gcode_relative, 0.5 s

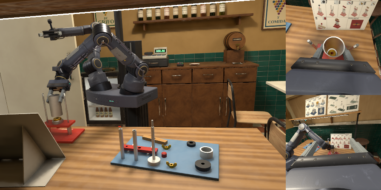R 272 -355 559, 70 71 -7, 71 -71 -3, 110. L 533 -9 206, 65 31 -70, 43 -90 -1, 57. Base. Camera 1171 990 491, -80 -55 -25, -55 83 -5

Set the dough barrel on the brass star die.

T2 G91 G1 X2.1 Y1.8 Z-4.1 A0.0 B0.0 C0.0 S47.4
